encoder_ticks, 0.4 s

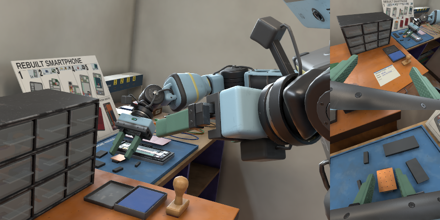R joints 108 37 -95 76 -60 43 -50, 640 -116 31, 21 68 -70, 95 -31 -1, 44. L joints 21 56 59 119 -67 91 -32, 371 445 289, 64 -64 -42, -74 -66 -13, 110. Torso joints 399. Base. Camera 340 923 419, 17 -96 -22, -97 -20 10
3277,2466,972,2909,1363,2538,1480,44,2282,2686,2723,3399,1287,3080,1687,110,399,0,0,2048

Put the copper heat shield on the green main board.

3275,2465,972,2909,1362,2537,1480,32,2282,2686,2723,3398,1287,3080,1687,110,399,0,0,2048
